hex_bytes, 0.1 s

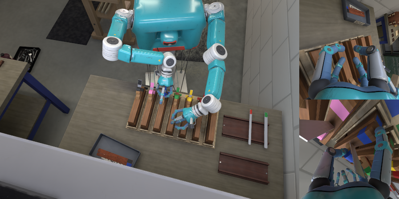R 13 1000 493, -15 81 -56, 97 1 -24, 11, tips 0 -12 121, 78 0 121, 0 12 120, -75 0 122. L 69 972 326, -74 65 -18, -58 -75 -31, 33, tips 0 23 123, 23 0 123, 0 -23 123, -23 0 123. Base. Camera 1126, -6 90 43, 100 7 0

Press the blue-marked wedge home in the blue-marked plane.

7FD7F77FD800800800FFF800800800800800800800800800800800800800800800800800800BE7800800800800800800800800800800800800800800800
